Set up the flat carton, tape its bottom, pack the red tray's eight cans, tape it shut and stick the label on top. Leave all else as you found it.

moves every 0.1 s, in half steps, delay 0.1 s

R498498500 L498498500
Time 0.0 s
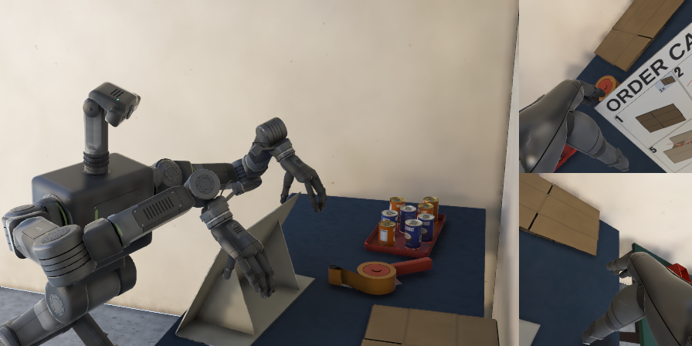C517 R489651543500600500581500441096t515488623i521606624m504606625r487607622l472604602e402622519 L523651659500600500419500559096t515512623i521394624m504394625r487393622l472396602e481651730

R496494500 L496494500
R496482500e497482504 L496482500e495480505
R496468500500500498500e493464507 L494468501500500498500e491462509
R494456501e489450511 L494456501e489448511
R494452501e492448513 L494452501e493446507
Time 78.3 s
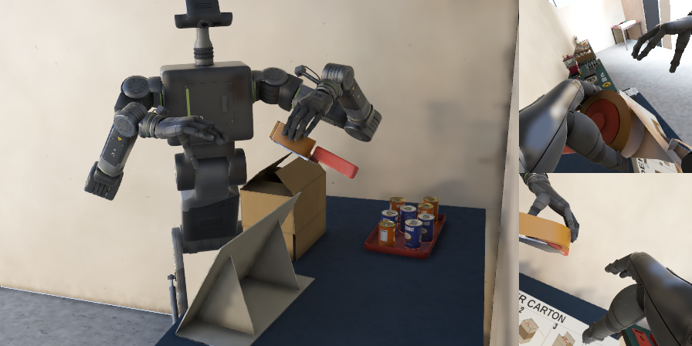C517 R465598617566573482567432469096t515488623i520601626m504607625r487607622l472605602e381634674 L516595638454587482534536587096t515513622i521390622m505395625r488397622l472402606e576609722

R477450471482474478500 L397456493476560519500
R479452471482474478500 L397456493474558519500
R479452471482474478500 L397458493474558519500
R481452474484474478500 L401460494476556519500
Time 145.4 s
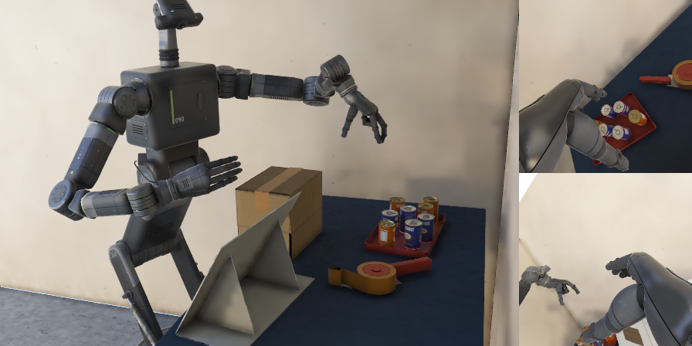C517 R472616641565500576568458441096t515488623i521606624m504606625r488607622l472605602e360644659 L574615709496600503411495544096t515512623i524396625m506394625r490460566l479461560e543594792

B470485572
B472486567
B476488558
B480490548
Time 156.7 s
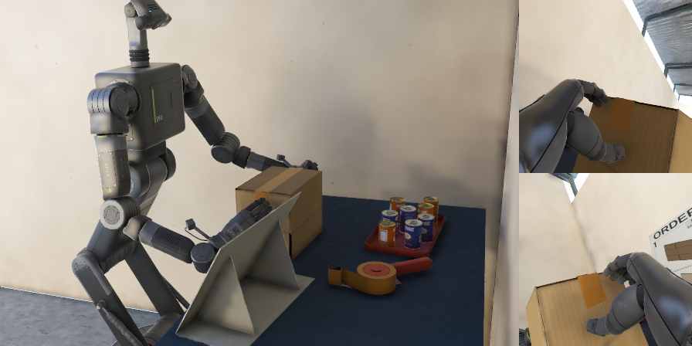C517 R490665683545499589564430467075t515501624i521592625m504592625r488593622l472594608e389661679 L529664761468511406436570530075t515498624i524408625m506408625r490460566l478461560e460652826

hold
hold
R501500497 L501500497
R503500497
hold
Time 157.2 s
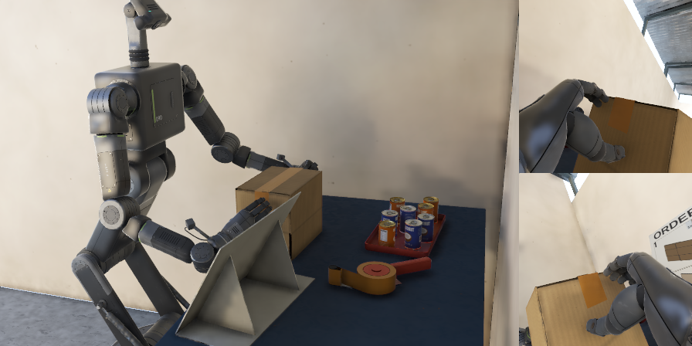C517 R490665683545499589564430467075t515501624i521592625m504592625r488593622l472594608e389661678 L529664761468511406436570531075t515498624i524408625m506408625r490460566l478461560e460652826

L500498500
hold
hold
R508510520496500495500 L489510477498500494500
R519518538494500491500 L479516459497500493500
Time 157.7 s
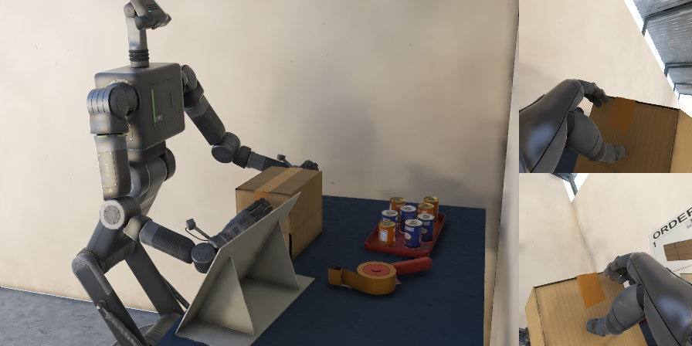C517 R490665683545499589564430467075t515501624i521592625m504592625r488593622l472594608e389661678 L529665760468511406436570531075t515498624i524408625m506408625r490460566l478461560e461652826

R519498538500500500500 L481498458501500502500
R514470520508498516500 L490470476507500517500
R507456506516496530500t500501500e460500486 L493456492511500532500
R507460506524494540500t501502500e457496474 L489460494515500544500
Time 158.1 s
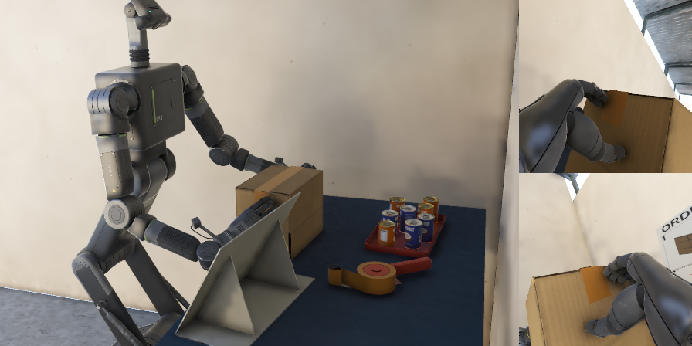C517 R494665688545500589565431467077t514500624i521592625m504591625r488593622l472594608e391662681 L527664754468511406434568531075t515498624i523408625m506408625r490460566l478461560e458654824

R509472505528492545500t501503500 L490472495515500550500
R511480506529492547500t502503501m500501501 L492480497516500552500e487478565
R514488509530494548500t502504501 L494488500515498554500t501499500i501500501e493472565
R517494515528494549500m500501501 L495494504513496555500e497468563
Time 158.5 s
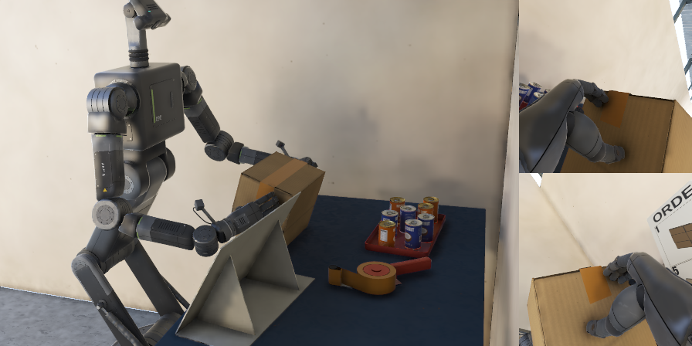C517 R495659688541497591582459461077t514500624i521592625m504591625r488593622l472594608e384660674 L526658755464510407416541537076t514499624i523408625m506408625r490460566l478461560e454652836

R516500519527494547500m499502500 L495502510512496553500
R518506525527494547500t502504500 L497510514510496554500i501500500
R520510529528494549500 L498514518510494554500
R522514530528496549500 L497518520509492555500
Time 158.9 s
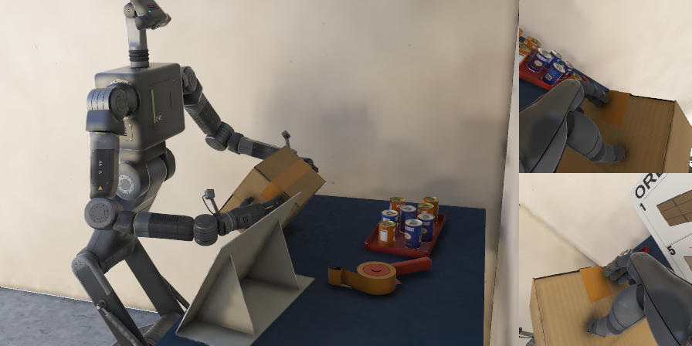C517 R498659690539494592592495461076t514501624i521592625m504592625r488593622l472594608e381656664 L526658758464505407407505536075t515498624i524408626m506408625r490460566l478461560e454645848

R521520532528496549500t503504501 L496522523509492555500m501500500
R522524534525498548500e536454434 L497524525509492555500
R522526539523498549500m500500501 L498526527509490555500t500499501
R522526539524498551500 L498526527509488555500
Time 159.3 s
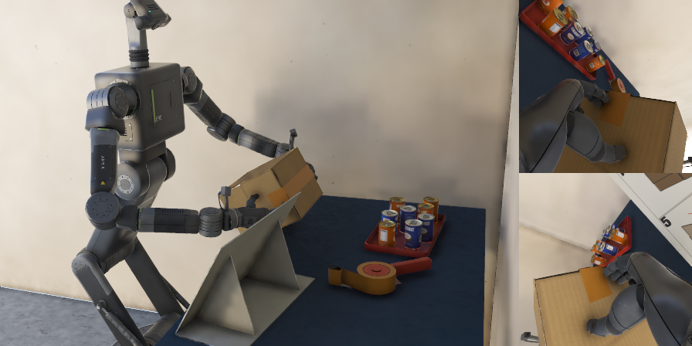C517 R502663695538490592589531466076t515501624i521592625m504593625r488593622l472594608e385649652 L527662764469499405410469530075t515498624i524408626m506407625r490460566l478461560e455637856

R522526539522498551500 L498526527507488555500
R521524541520500552500m500499500 L498524527506486554500m501501501
R521522541520500550500m500498500 L498520527508486553500t500497500i499500500m500503501
R521518541518500551500 L497516525508486553500t500491500i499503500m500506500r500500498l501500498
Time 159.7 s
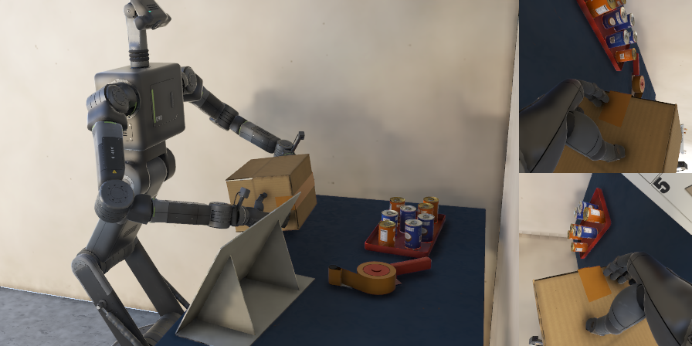C517 R507668701540489591573563475076t516502624i521592625m504593626r488593622l472594608e397637640 L528668772478494403426436520075t515498625i524408626m506408625r490460566l478461560e458628863

R520514539518500551500m500498500 L497510525508486553500t500485500i499506500m500509500r500500497
R518508540517500554500 L497508525509484555500t500485500i500507500r500500497l501500497
R519508542515500554500t498501500m500496500 L497508525510484552500t500492500i500503500m500502500r500500497
R519504544514500552500m499494501e599416513 L498508527512484553500t499507499i501497499m500495500r500500502l500500502
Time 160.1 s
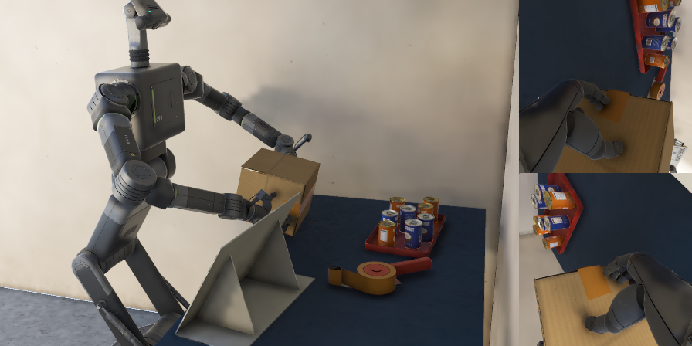C517 R511672707544492590547587484074t518505625i521592625m504596625r488593622l472594608e414622635 L529671779490493401452413511060t516489625i523414626m507415625r490460563l479461557e462618867

R518504545514502552500t498499500m499493501e591430524 L498508527512484553500t499514499i500493499m500492500r500499503l500500502
R515506544512502553500t497498500r500499500e582442532 L499508526514486552500t498514499
R512508542510504554500m500495500e573454538 L501510523514486552500t498512499i500497500m500494500r500500502l500500501
R512510542510504554500t497500500e562472542 L502510523514488552500m500495501
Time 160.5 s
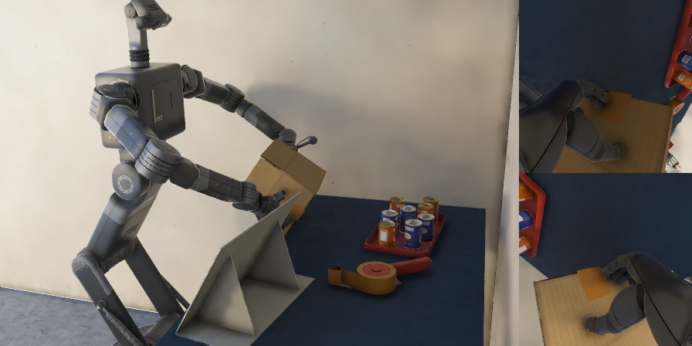C517 R514674713546500589514599492075t517502625i521592625m504592626r488593622l472594608e430609638 L530673786502499400485401501071t516496624i523409625m507411625r490459565l479461558e465611869

R510514541509504555500t497501500e555488547 L502514521514488552500m499496501
R510518537509504557500m500501500e550502551 L501518519515490554500
R509522533509502555500t497502500e545512555 L501522514515490554500t499503500
R506526532508502553500m500503500r499500500e540524559 L502524510513492551500t499502500
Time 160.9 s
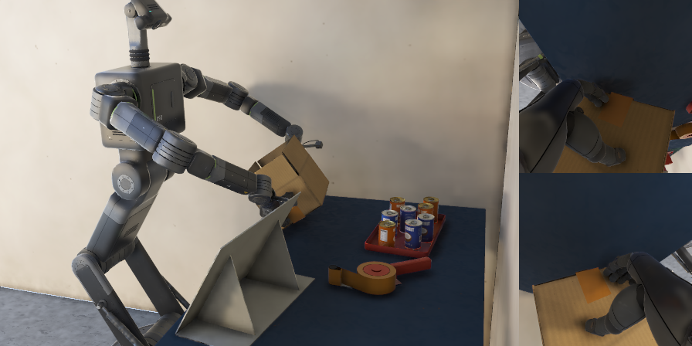C517 R517677719547511588478597500075t516501625i521592625m504589625r488592622l472594608e440606646 L532677792509510401520402492079t515502624i524408625m507408625r490460566l479461559e469609867

R503516525505502535500t497502500e525518542 L499514503509496533500t499500500
Rt496502500e512506521 Lt498499500
Lm499500501
Lt498498501m499501501
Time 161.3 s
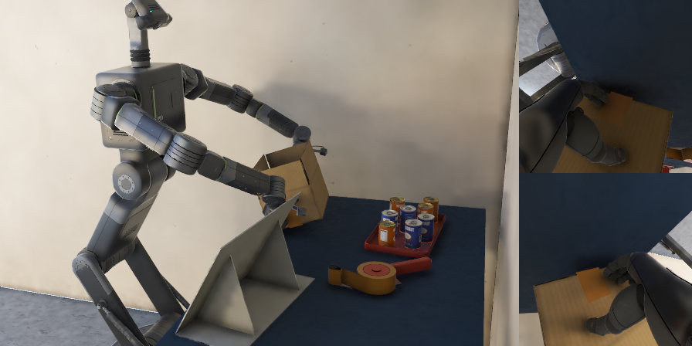C517 R518682722545519587454589504075t516502625i521592625m504591625r487594621l472594608e444610653 L533682795509519402543411487080t516502624i524408625m507406625r490460566l479461559e473611863

Rr500498500 Lt498498501
R501504514500500511500 L499504492503500512500t497497500m499502500
R504516520503500529500e523524547 L499516498507498529500m499503500
R503528525505502541500t496501499r500497501e526540567 L501528502511496539500t497496500
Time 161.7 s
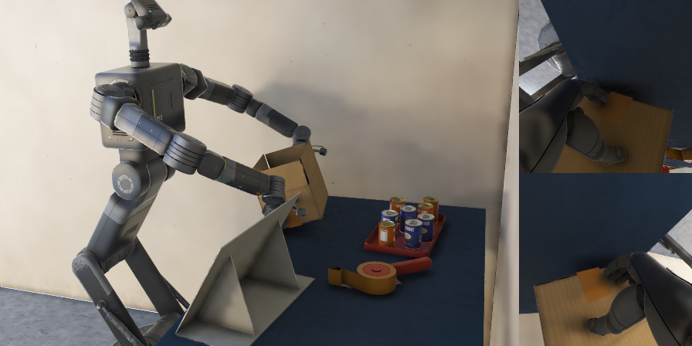C517 R518682722545520587453588504075t516502625i521592625m504592625r487594621l472594608e445610654 L532682795509519402545412487080t516501625i524408625m507405626r490460566l479461559e473612862

R503532525505502541500e524546577 L501532502512496536500m499503500
R501530519505502528500 L501530497508498527500t497496500m499504500
R500528515504500516500t497500500 L497526493504500516500t497495500
R496514501501500504500r500496501 L497514499m499505500
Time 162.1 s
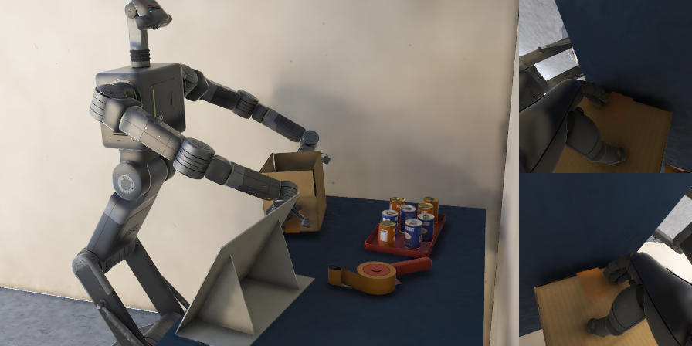C517 R518689724540528588433573507075t514502624i521592625m504592625r488594621l472594608e449617666 L533688798507528404565426483079t515501624i524408625m506406625r490460566l479461559e479616855

R492494486499500498500 L500494515499500498500t498495500
R491460478498500494500 L502460523500500494500
R493422477498500490500t500500501r500501499 L502422521499500492500t501500500m500499500
R496394489497500488500t503500500r500502499 L501394508498500490500t502502500m501498500
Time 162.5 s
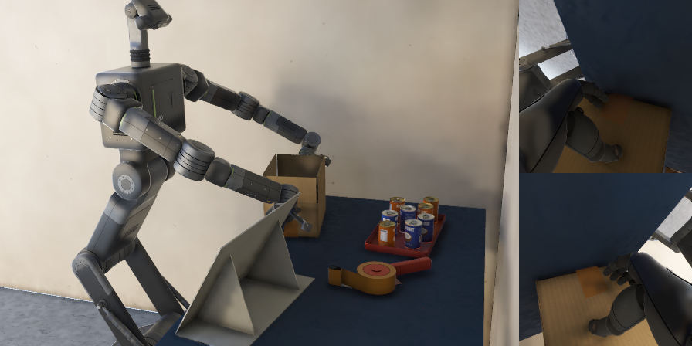C517 R518688722539528588432573507075t512502624i521592625m504592625r488590622l472594608e448617664 L534688801506528404565426483071t513495624i524408625m505411625r490460566l479461559e479616854

R495384493498500490500t503500500e489428438 L500384504497500488500t502503500m501498500
R496384495498500490500e491428450 L500382504497500488500
R496386495498500490500e490430457 L500384504498500490500
R499384496497500488500e487432462 L499384503498500490500
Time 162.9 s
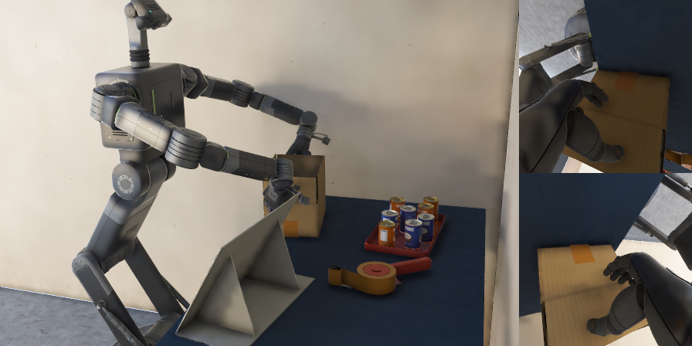C517 R517667721541526587438578506075t515502624i521592625m504592625r488592621l472594608e445604651 L534667802508526404560421483074t515498624i524408625m506409625r490460566l479461559e474605864

R498384494498500490500e488434468 L498384501496500489500
R497406497501500491500e489448477 L498406501496500491500
R495450498 L498448501
R497486499
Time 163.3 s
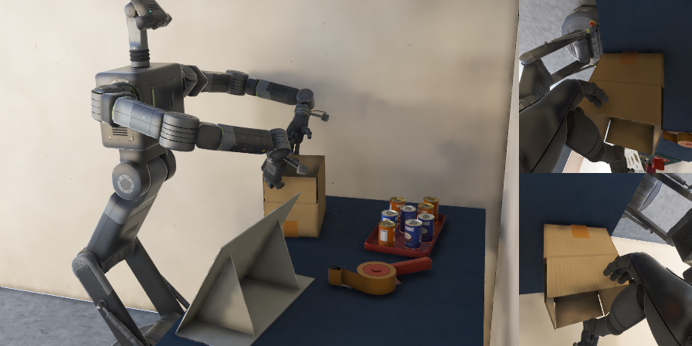C517 R517645720544524587443582505075t515502624i521592625m504592625r488592621l472594608e443591644 L534645803510524404554417485075t515498624i524408625m506409625r490460566l479461559e470595870

R499498498500498500500
hold
hold
hold
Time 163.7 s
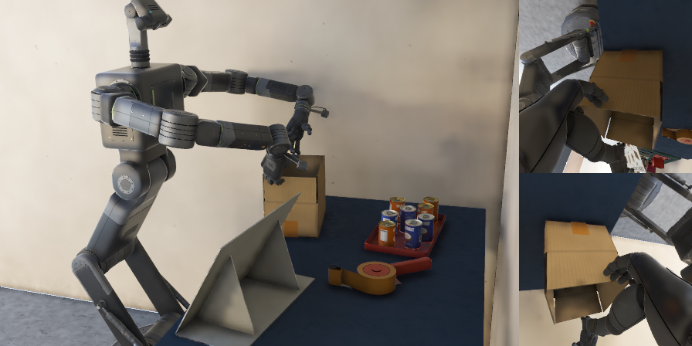C517 R517644720543524587444582505075t515502624i521592625m504592625r488592621l472594608e443590644 L535644803510524403554417485075t515498624i524408625m506409625r490460566l479461559e470595871

hold
R496498500 L495496498
R496498500 L493496498
hold
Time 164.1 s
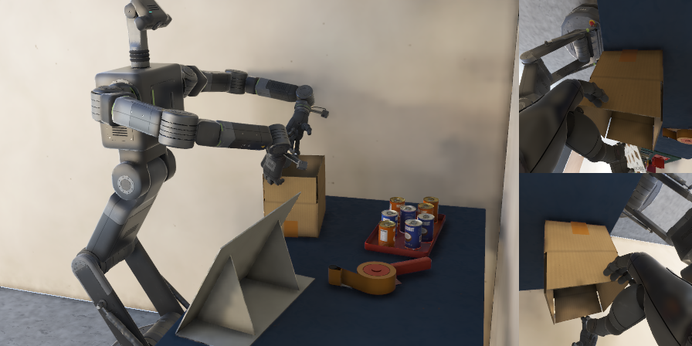C517 R517644720543524587444583505075t515502624i521592625m504592625r488592621l472594608e443590644 L534644803510524403554417485075t515498624i524408625m506409625r490460566l479461559e470595871

hold
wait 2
Rt500497500i500503500m500502500r500496500
Rt500492500i501506501m501506500r500477494l502486503
Rt500489499i502512499m502511500r501454474l506458495
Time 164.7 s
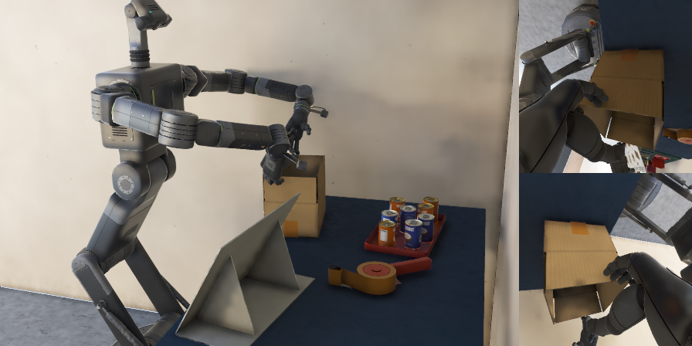C517 R517644720543524587444583505076t515501624i521593625m504592625r488591621l472594608e442590644 L534643803510524403554417485075t515498624i524408625m506409625r490460566l479461559e469595871

Rt500490499i502507500m502512500r502457456l507447470
Rt500493499i502506499r500475457l504465452
Rr501494473l501489464
Rr501499493l499501481
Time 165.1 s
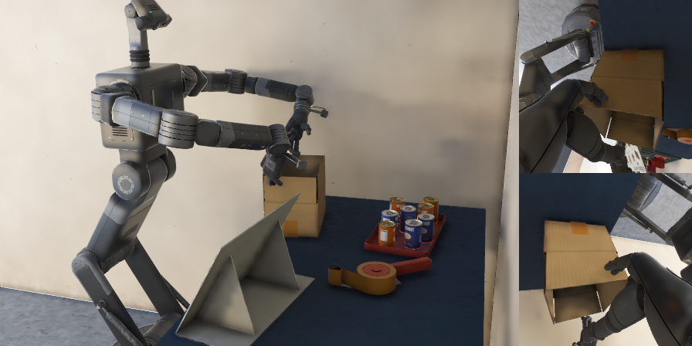C517 R517644720543524587444583505096t515488623i523604625m506605625r489541578l479537579e442590644 L534643803510524403554417485075t515498624i524408625m506409625r490460566l479461559e469595871

Rr501500498l501500496
R495490487499494492500t500504501i500496501m500496500r500500497l501501496 L496490495500506494500
R490474459493480472500t500510502i500490501m500490500 L496474489498520477500
R486458432489466455500t500511501i500488500m500488500 L495456483496534463500
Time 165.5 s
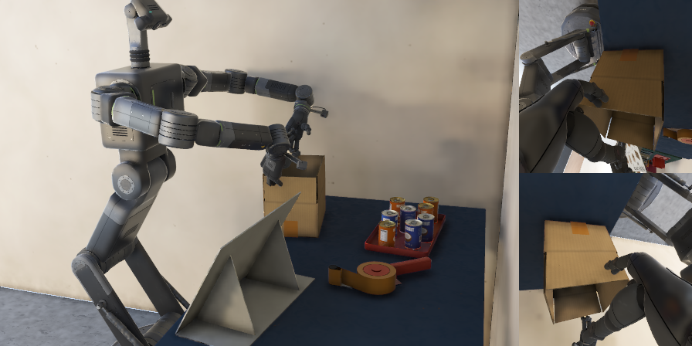C517 R517643720542524587445583504096t515488623i524604625m506605625r490540569l479538561e442590643 L534643803509524403553416484075t515498624i524408625m506409625r490460566l479461559e470595871

R486450420487460445500t501513500i500489500m500488500 L494448479495540455500
R484450420487458445500t500510500i500496500m500490500 L494448479495540455500
R486450420487456445500t500504500i500495500m500495500 L494448479495542455500
R487452423487456445500t500503500i500499500m500499500e463488472 L495450481495540455500
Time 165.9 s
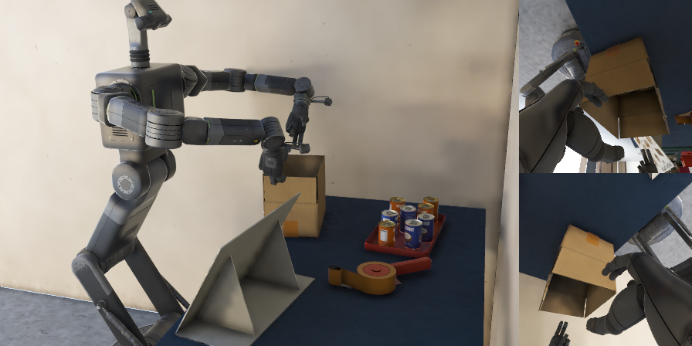C517 R514635706527519594477596487071t515504624i524590626m506590625r490540566l479539559e434588636 L532634799491521403523405478075t515498624i524408625m506409625r490460566l479461559e470593871

R487452423487456445500t500509500i500496500m500497500r500501498l500500499 L494450479495542455500
R485454422485456446500t500501500i499500500m500499500r500500499l500500501 L494454479495542455500
R484454420484456448500t500507500i500495500m500495499r500500499l500500499 L493454477495542455500
R484458420482456449500t500497500i500499500m501500500r500500501l500500501 L492458475495542455500e509492494
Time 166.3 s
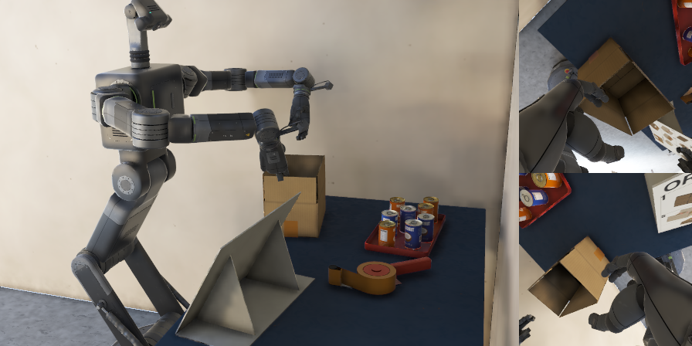C517 R511626691505523597519595477062t515510625i524587626m506586625r490540565l479539559e426586630 L531625795470524408486403479075t515498624i524408625m506409625r490460566l479461559e471593870

R485460422480456450500m500501500 L492460475497542454500
R485464422478456450500 L492462475497544454500
R483468423475454452500i500501500 L492466475499544453500
R482468421473454453500 L490468476498544451500
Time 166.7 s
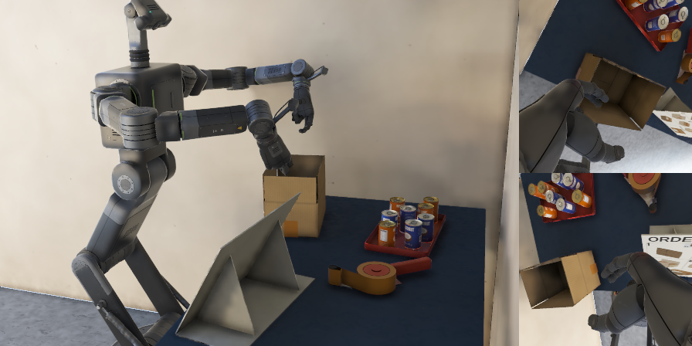C517 R507619675486537592556579476063t515508625i524586626m506586625r490540566l478539560e421585627 L529618791453534418453412491075t515498624i524408625m506409625r490460566l479461559e472592869

R483470423471454453500e479482491 L490472476498544451500
R481476424470454456500 L490476476499544453500
R481480424468454457500 L490478474501544452500
R481484424469454459500 L488482475501544452500
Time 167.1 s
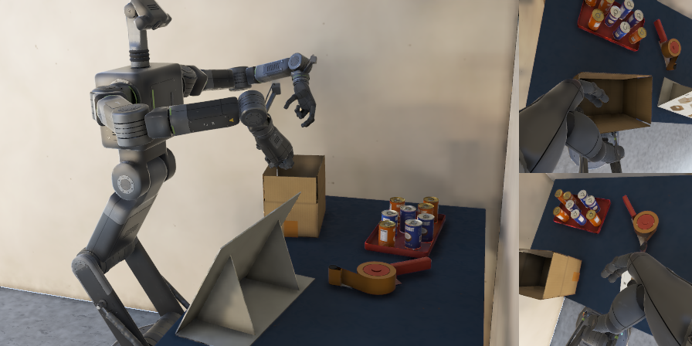C517 R504614659475560576584553486064t515507625i524586626m506586625r490540566l478539560e417582625 L528613787444550434427433511075t515498624i524408625m506409625r490460566l479461559e475592868

R479486424467454459500 L488486475500546451500
R479490424465454460500 L488490475502546450500
R477496425462454463500 L486494475504544449500
R477500425461452466500 L484496476504544449500
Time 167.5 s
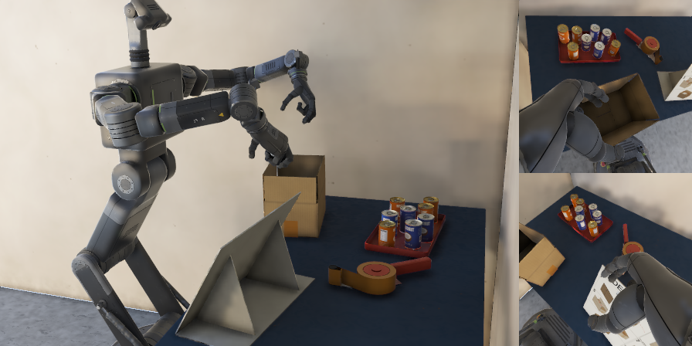C517 R500613643475582552596526505064t515507625i524586626m506586625r490540566l478539560e413582624 L526612783446569452416459535075t515498624i524408625m506409625r490460566l479461559e476593866

R477502425460452469500 L484500476504544449500
R481504435465458475500e481492495 L485504478504538455500
R487504460479476485500e490494495 L490502487502524473500
hold
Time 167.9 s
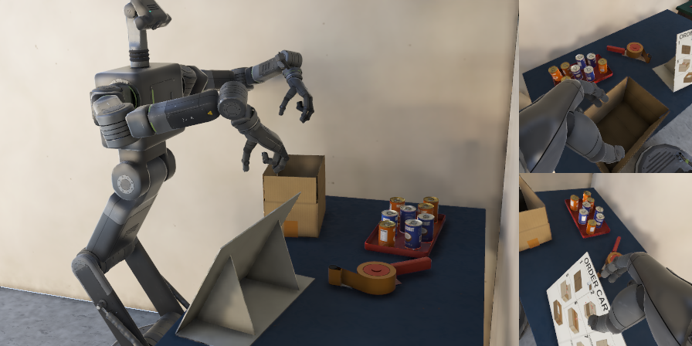C517 R497614627482596521594510531064t515507625i524586626m506586625r490540566l478539560e409581622 L524613778462587468421486559075t515498624i524408625m506409625r490460566l479461559e476594866

hold
hold
hold
hold
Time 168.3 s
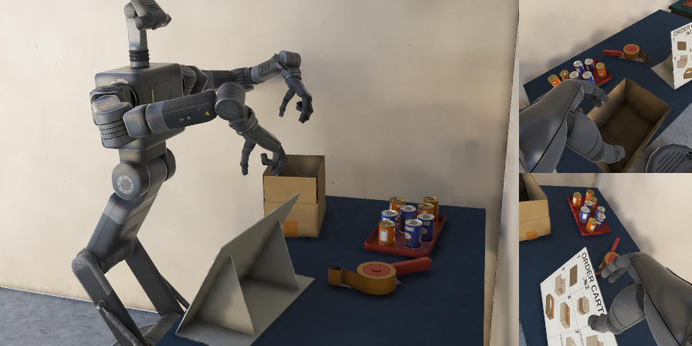C517 R496614625484597518594509534064t515507625i524586626m506586625r490540566l478539560e409581622 L524613778464588470422489562075t515498624i524408625m506409625r490460566l479461559e476594866

hold
R499496503 L499498503
hold
hold
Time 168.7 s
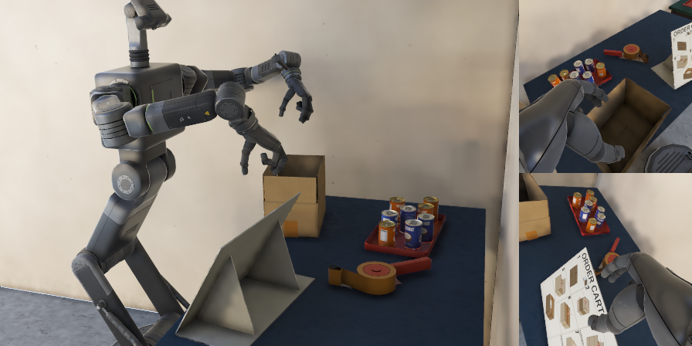C517 R496614625484597518594509534064t515507625i524586626m506586625r490540566l478539560e409581622 L524613778464588470422489562075t515498624i524408625m506409625r490460566l479461559e476594866

hold
R496498501
R496498500497498499500 L496498500499500498500
R491504478486484492500 L493504492502514482500
R482510449469468482500 L487510484505530464500
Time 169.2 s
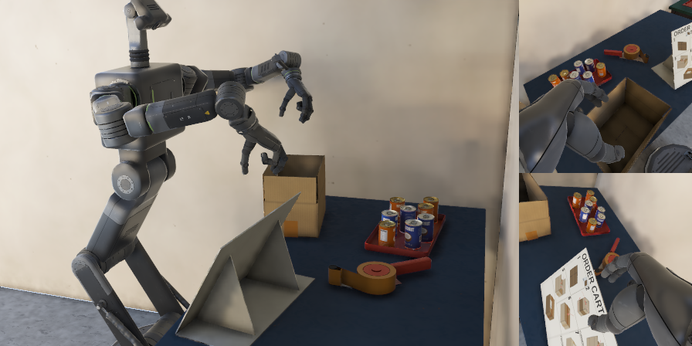C517 R496614625484597517593509534064t515507625i524586626m506586625r490540566l478539560e408581622 L524613778464588470422489562075t515498624i524408625m506409625r490460566l479461559e476594866

R475518426458458476500 L483514479508542450500
R473520420456454474500 L480514476507544446500
R473520420454452475500 L480516478507546446500
R474518424454454475500 L481518479507544448500
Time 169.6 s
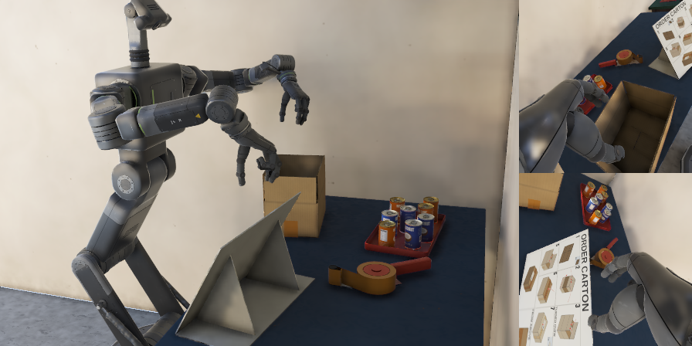C517 R493617612497600491583508555064t515507625i524586626m506586625r490540566l478539560e404582621 L522616775485597480439507579075t515498624i524408625m506409625r490460566l479461559e475594867

R482514449467468483500 L488512485505530464500
L493506494502514482500
R499498496497496497500
hold
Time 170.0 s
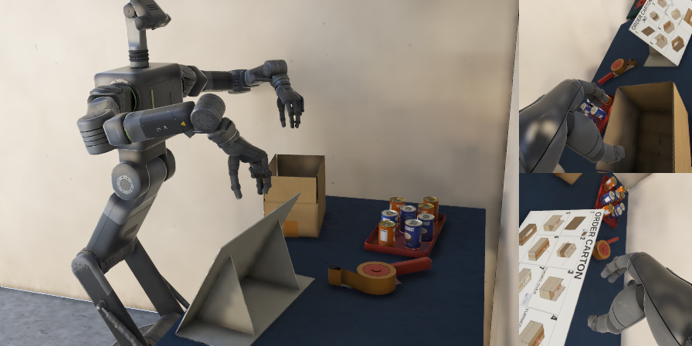C517 R490620600513594470570512570064t515507625i524586626m506586625r490540566l478539560e398584619 L521619771507599484461517591075t515498624i524408625m506409625r490460566l479461559e474595868

hold
L498498501
hold
B501499503
B504498511
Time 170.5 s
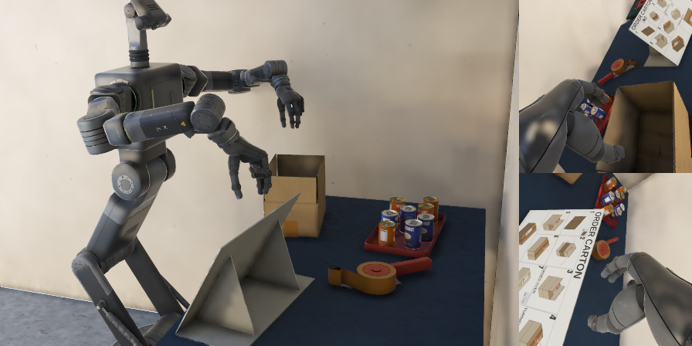C517 R491620600514594470570512570064t515507625i524586626m506586625r490540566l478539560e398584619 L521619772507598484461517590075t515498624i524408625m506409625r490460566l479461559e474595868

R499498503 B507496521
B511493530
B514491539
B517490547
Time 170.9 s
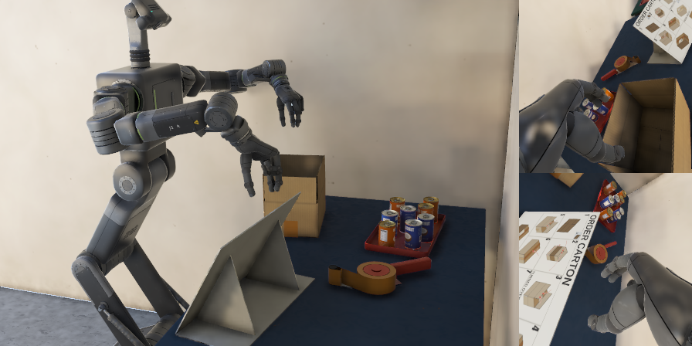C517 R500620603516594471566512574064t515507625i524586626m506586625r490540566l478539560e407584617 L521619776508598484456518588075t515498624i524408625m506409625r490460566l479461559e469595869

B519489555
B522487562
B524486568
B526485573
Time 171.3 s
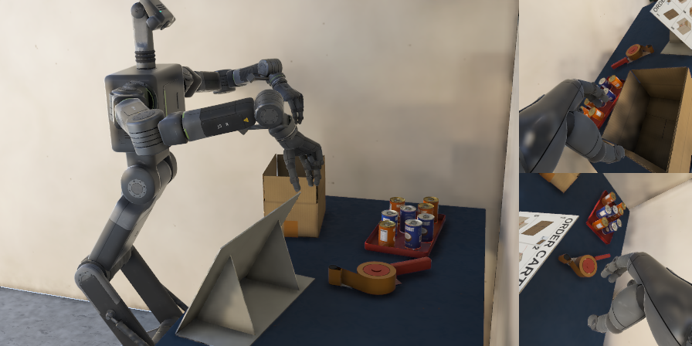C517 R529620613520594474554512584064t515507625i524586626m506586625r490540566l478539560e434584612 L522619787510598486443517580075t515498624i524408625m506409625r490460566l479461559e456595871

B528485577
B529484580
B530484583
B530483585
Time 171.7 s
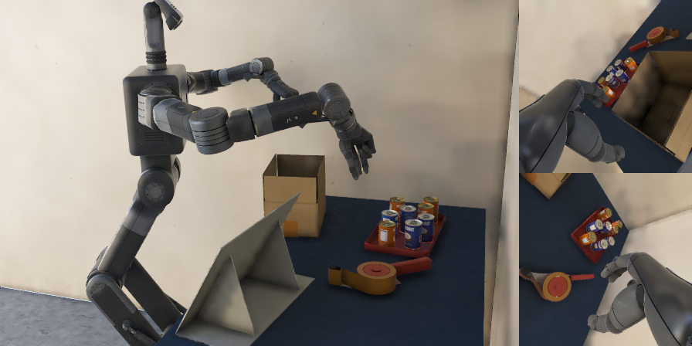C517 R565620635525594479534512593064t515507625i524586626m506586625r490540566l478539560e473584613 L520619803513598489427517566075t515498624i524408625m506409625r490460566l479461559e437595870

B530483584
B530483582
B529484581
B527485577
